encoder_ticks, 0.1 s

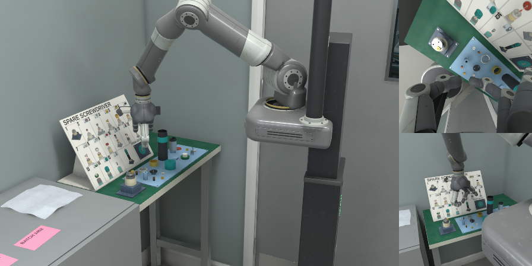R joints -33 50 -43 106 35 49 15, 594 -12 157, 2 -4 -100, 44 -90 4, 13, tips 0 -19 157, 30 125 157, 0 17 160, -30 125 157. Torso joints 852. Base. Camera -200 1776 899, 29 -90 -34, -95 -30 0
1668,2619,1558,3259,2441,2602,2223,13,0,-19,157,30,125,157,0,17,160,-30,125,157,852,0,0,2048

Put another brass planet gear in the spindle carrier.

1727,2631,1545,3268,2471,2601,2192,13,0,-20,158,30,125,157,0,17,160,-30,126,157,853,0,0,2048
